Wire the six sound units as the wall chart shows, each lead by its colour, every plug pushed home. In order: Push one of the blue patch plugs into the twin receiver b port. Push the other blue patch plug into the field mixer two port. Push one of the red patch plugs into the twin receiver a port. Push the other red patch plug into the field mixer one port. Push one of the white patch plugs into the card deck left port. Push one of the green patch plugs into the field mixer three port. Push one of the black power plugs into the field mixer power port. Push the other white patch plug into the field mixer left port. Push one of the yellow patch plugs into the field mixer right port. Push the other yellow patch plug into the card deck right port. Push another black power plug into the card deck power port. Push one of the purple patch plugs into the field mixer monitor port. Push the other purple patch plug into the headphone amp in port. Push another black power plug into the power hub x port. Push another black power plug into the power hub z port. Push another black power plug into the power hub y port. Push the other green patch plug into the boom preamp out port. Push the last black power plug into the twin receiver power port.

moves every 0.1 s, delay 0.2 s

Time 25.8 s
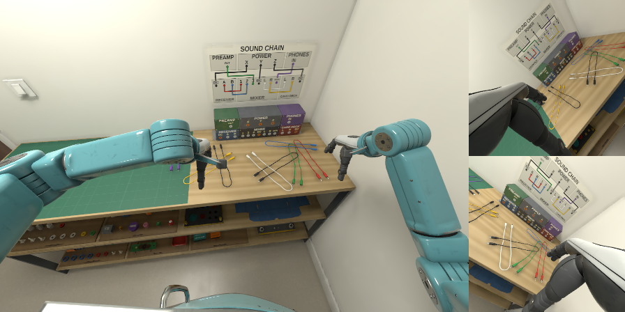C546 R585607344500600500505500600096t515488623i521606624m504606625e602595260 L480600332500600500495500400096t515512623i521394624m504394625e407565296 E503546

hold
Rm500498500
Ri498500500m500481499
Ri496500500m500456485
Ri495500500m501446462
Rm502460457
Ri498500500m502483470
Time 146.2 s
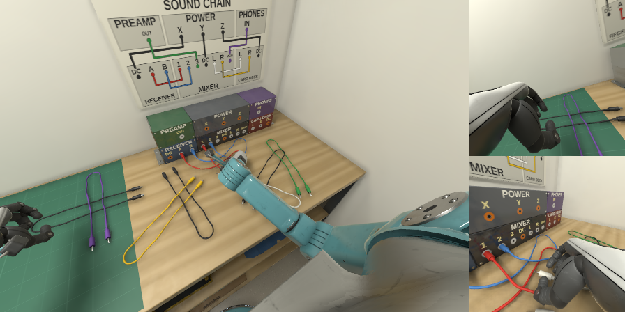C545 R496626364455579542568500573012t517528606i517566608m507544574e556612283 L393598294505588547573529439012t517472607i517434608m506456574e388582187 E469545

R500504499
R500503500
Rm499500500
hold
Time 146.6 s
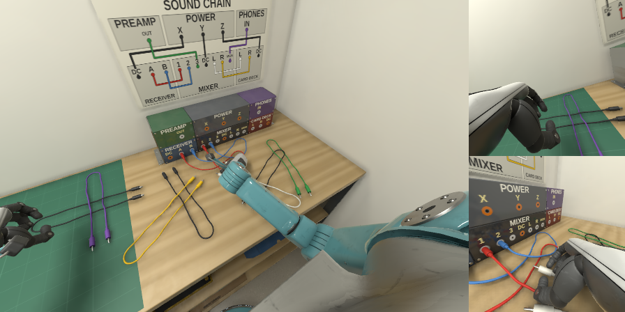C545 R496629363455579542568500573011t518528606i517566608m507544574e557612282 L393598294505588547573529439012t517472607i517434608m506456574e388582187 E469545

Rt500501500i501497500
Rt500504500i501495500
Rt500505500m500500501
Ri500495500
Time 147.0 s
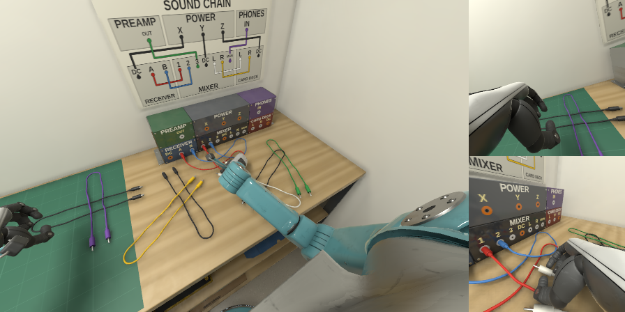C545 R496629364455579542568500573011t518529606i518565608m506544574e557612282 L393598294505588547573529439012t517472607i517434608m506456574e388582187 E469545

Ri500495500
Rt499502500i500495500
Rt499502500i500501500
Rt499499499i500499499
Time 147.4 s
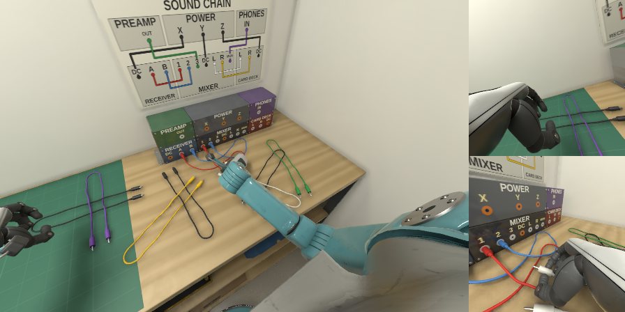C545 R496629363455579542568500573004t518532607i518560608m506543574e557612282 L393598294505588547573529439012t517472607i517434608m506456574e388582187 E469545

Rt501510494i503488493m500500499
Rt503521487i505478486m500500497
R500501500t504527481i505475479
R500497500t503525484i503477483m500500497
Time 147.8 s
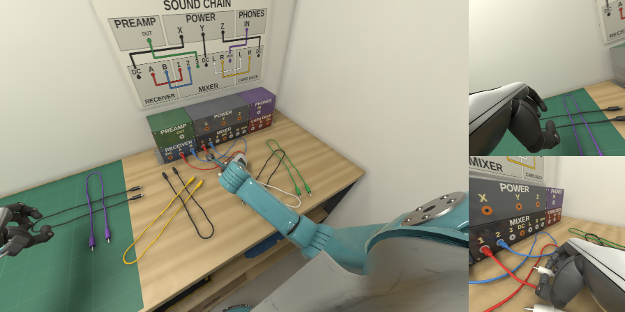C545 R496629363455579542568500573001t518534606i520557607m506543573e557612282 L393598294505588547573529439012t517472607i517434608m506456574e388582187 E469545

R501493500t504527481i506476481m500500497
R500489500t503524484i505477484m500500497
R500486500t503521486i505479486m500500497
R500483500t502518489i504482489m500500497
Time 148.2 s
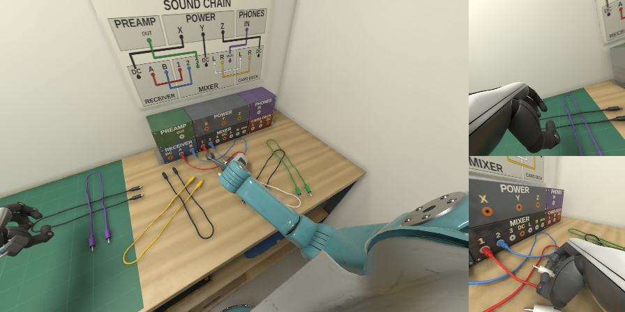C545 R496628363455579542568500573000t518536606i519556607m506544570e557612282 L393598294505588547573529439012t517472607i517434608m506456574e388582187 E469545

R500483500t502514492i503485491m500500497
R500489500m500500497
hold
Ri503485491m500501498
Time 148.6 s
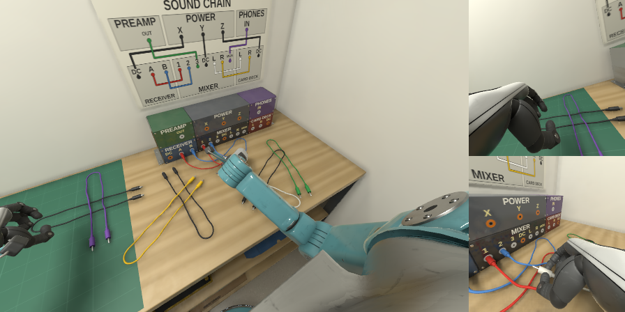C545 R496621363455579542568500573000t518535606i519556608m506544566e555611284 L393598294505588547573529439012t517472607i517434608m506456574e388582187 E469545

hold
R500500501
R503496504499501500500e501498506
R508491508498503500500e501497509
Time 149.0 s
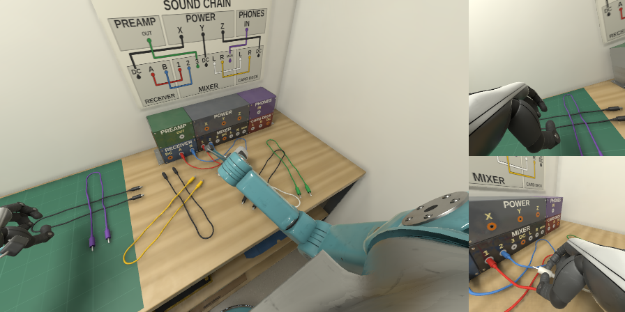C545 R496620363455579542568500573000t518535606i519556608m506544563e555611284 L393598294505588547573529439012t517472607i517434608m506456574e388582187 E469545

R516490515497505501500e500495512
R524493521495508501500e500494514
R532495530494510500500e500492519
R537497537493511500500e501489523
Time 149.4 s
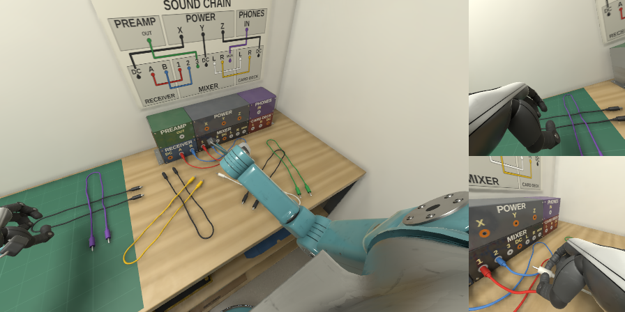C545 R499618366456579542570501571000t518535606i519556608m506545563e555610287 L393598294505588547573529439012t517472607i517434608m506456574e388582187 E469545

R538500541493511501500
R538502543493512502500t502518490i504483489
R535506545493511502500t502520488i504481487
R531509546494510501500t503523485i505478484
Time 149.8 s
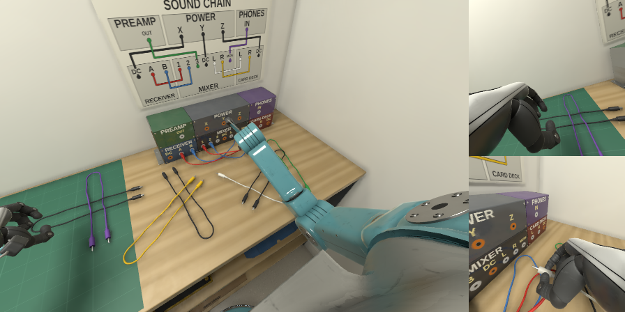C545 R515617382462583540581510557000t518535606i519556608m506545563e555605296 L393598294505588547573529439012t517472607i517434608m506456574e388582187 E469545

R524510541496508501500t504525482i506477482
R516510534498506501500t504528479i506476480
R509509525t503529478i506476479
R504508517
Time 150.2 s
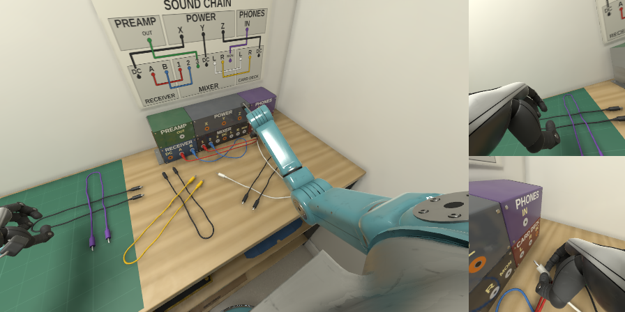C545 R528620400465586537588517544000t519535607i519553607m506545563e553597308 L393598294505588547573529439012t517472607i517434608m506456574e389582187 E469545

R498506509i507475478
R497502505t501527480i506476479
R499501502t501524483i505478482m500501499
Rt500520487i504481486m500501498
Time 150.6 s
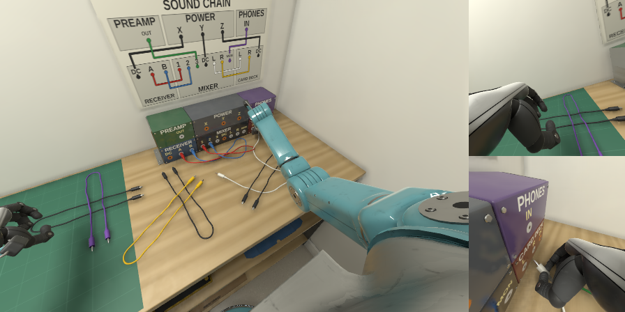C545 R530624408465586537589518541000t520536606i519554608m506545563e550593312 L393598294505588547573529439012t517472607i517434608m506456574e388582187 E469545

Rt500517490i503484489
R499500500t500514492i503486490
hold
Rm500500501
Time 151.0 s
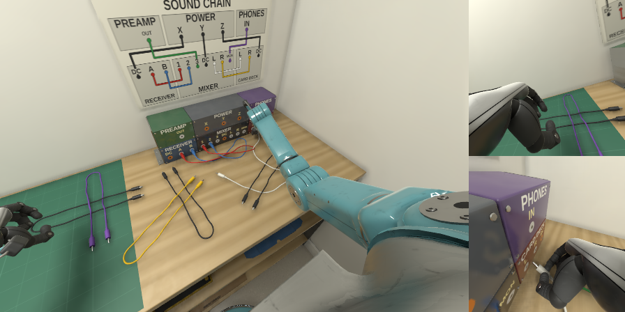C545 R529624409466586538589518541000t519535607i519554609m506545561e550593313 L393598294505588547573529439012t517472607i517434608m506456574e388582187 E469545

hold
hold
hold
R500502499498498499500
R500503499497495498500
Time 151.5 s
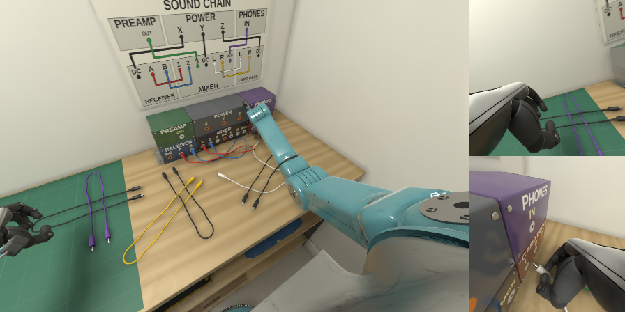C545 R529624409466586538589517541000t518535607i519555609m506545562e550593313 L393598294505588547573529439012t517472607i517434608m506456574e388582187 E469545

R500503500496494498500
R500503500496495498500
R499503500497496499500
R499502501498497499500
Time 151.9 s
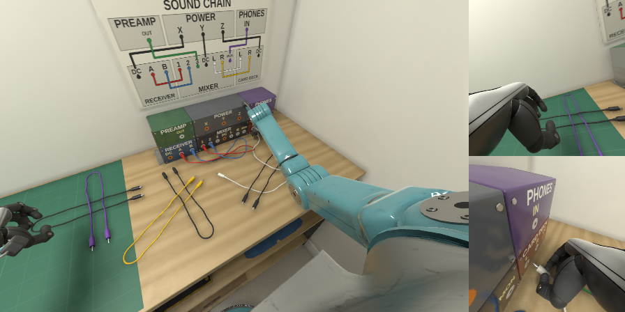C545 R529625408465588532587517546000t518535607i519554609m506546562e550592313 L393598294505588547573529439012t517472607i517434608m506456574e388582187 E469545

hold
R500500501499499500500
hold
R500500500
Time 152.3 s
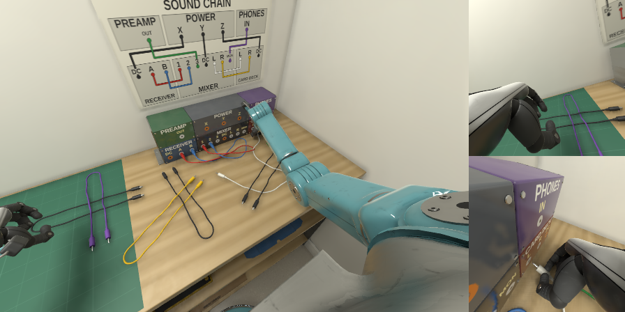C545 R529626408466590528585517549000t518535607i519554609m506546562e550591315 L393598294505588547573529439012t517472607i517434608m506456574e388582187 E469545

hold
hold
R499500501501500499500t502515492i503486489m500500501
R499500502
R498500502
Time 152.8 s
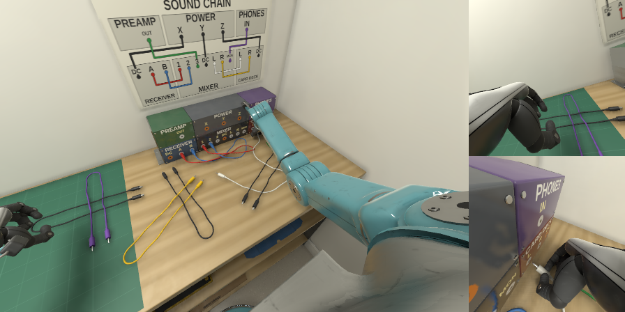C545 R529626408465590527585518549000t518535607i519554609m506546562e550590315 L393598294505588547573529439012t517472607i517434608m506456574e388582187 E469545

R499500502
R499501502
R499500503
R498500503
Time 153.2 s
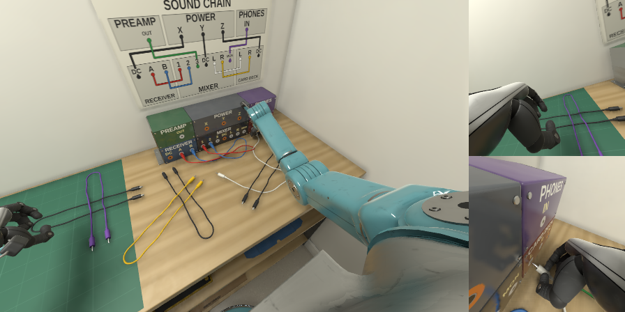C545 R528626409466590528585517549000t518535607i519555609m506546563e549590315 L393598294505588547573529439012t517472607i517434608m506456574e388582187 E469545

hold
R500498502t503514493i503485489
R500495502
R501494502
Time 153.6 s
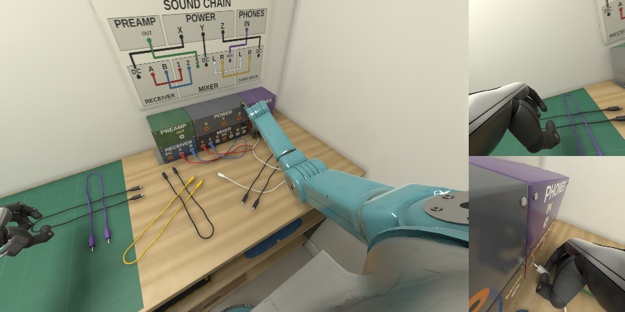C545 R528626410466590528585517549000t518535607i519555609m506546563e549589316 L393598294505588547573529439012t517472607i517434608m506456574e388582187 E469545

R501494502t503518491i504483487
R501495502t503520488i505481484
R500496502t504523486i506479482
Rt504526483i506477479
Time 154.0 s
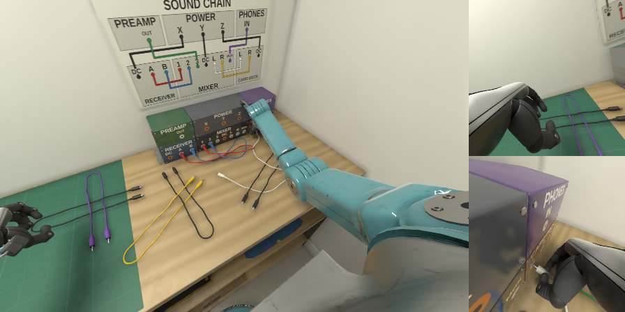C545 R528625410466590528585517549001t518535607i519555609m506546563e548588316 L393598294505588547573529439012t517472607i517434608m506456574e388582187 E469545

Rt505528480i507475476
Rt505529479i507474475
hold
hold
R499497502500503500500
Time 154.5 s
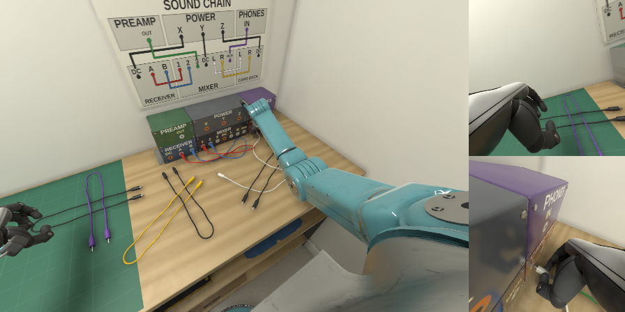C545 R528625411466590527585517549000t518535607i519555609m506546563e548588317 L393598294505588547573529439012t517472607i517434608m506456574e388582187 E469545

R499496502500506499500
R498496503500505499500
R498497504500504500500
R497497505500504500500
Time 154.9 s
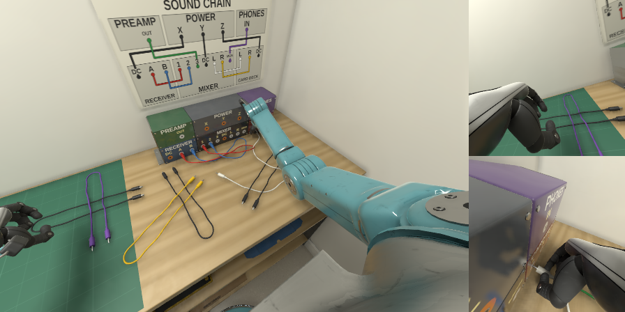C545 R528624411469591528588516545000t518535607i519555609m506546563e547587317 L393598294505588547573529439012t517472607i517434608m506456574e388582187 E469545

R497497506500504500500
R497497506500503500500
R496497506
R496497507
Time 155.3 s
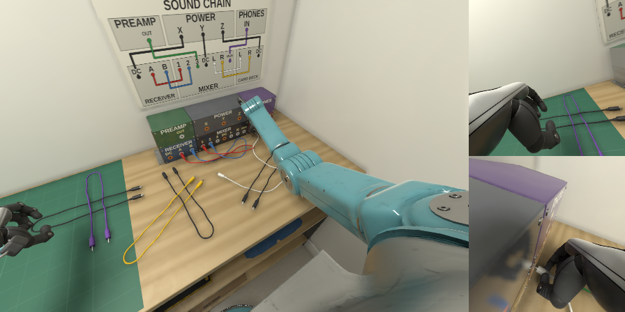C545 R527624412471591528590516540000t517535607i519555609m506546563e544585319 L393598294505588547573529439012t517472607i517434608m506456574e388582187 E469545

R495497508
R494497509t506528478i507473476
R494497510
hold
